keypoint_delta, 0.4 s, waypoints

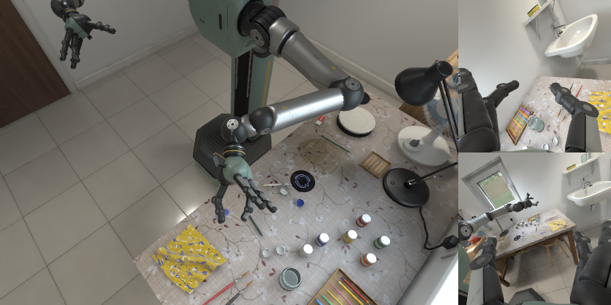R -444 545 791, 63 11 -77, -75 33 -57, 126, tips 0 -76 145, 23 102 129, 0 74 147, -23 102 129. L 11 635 238, -3 19 -98, -76 64 15, 53, tips 0 36 145, 23 -101 131, 0 -34 147, -23 -101 131. Camera 965, 0 83 55, 100 0 0

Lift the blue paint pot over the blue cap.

R500500500500500500500500500t500500500i500500500r500500500 L516527492473495506500522500t500500500i500498499m500499500r500498499
